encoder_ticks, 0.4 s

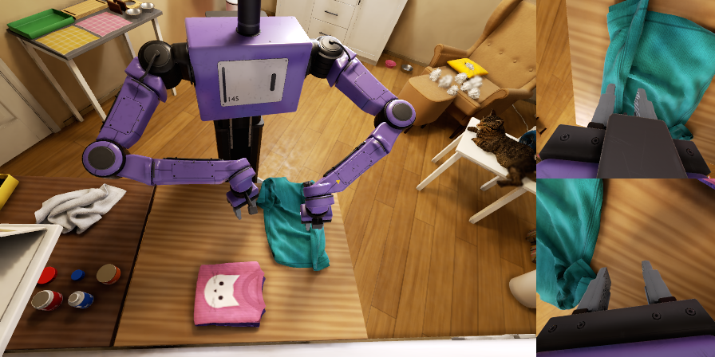R joints 60 40 88 121 -98 -94 -89, 368 -67 104, 11 8 -99, 37 -93 -3, 48. L joints 77 37 78 100 -81 -97 84, 476 156 110, 5 18 -98, -23 -96 -18, 32. Torso joints 808. Base. Camera 743 -157 883, -52 22 -82, 25 96 10
2733,2499,3046,3420,928,977,1032,48,2926,2469,2936,3184,1124,942,3001,32,808,0,0,2048

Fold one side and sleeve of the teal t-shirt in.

2732,2498,3045,3419,926,977,1032,48,2916,2626,2915,3382,1079,992,3021,36,808,0,0,2048
